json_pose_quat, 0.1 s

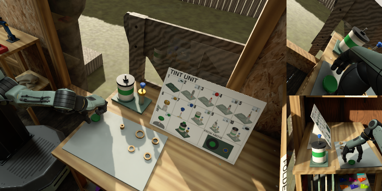R 583 164 45, 1 3 -100, 17 98 3, 65, tips 19 14 149, 31 98 150, 9 98 150, -13 48 80. Camera 1011 -292 770, -26 67 -70, 91 41 5
{"arm": {"position": [0.583, 0.164, 0.045], "rotation": [0.002, 0.088, 0.996, 0.017], "gripper": 0.065, "thumb": [0.019, 0.014, 0.149], "index": [0.031, 0.098, 0.150], "middle": [0.009, 0.098, 0.150], "ring": [-0.013, 0.048, 0.080]}}

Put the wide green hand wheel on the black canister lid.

{"arm": {"position": [0.583, 0.164, 0.034], "rotation": [0.003, 0.088, 0.996, 0.017], "thumb": [0.020, 0.013, 0.149], "ring": [-0.013, 0.049, 0.079]}}
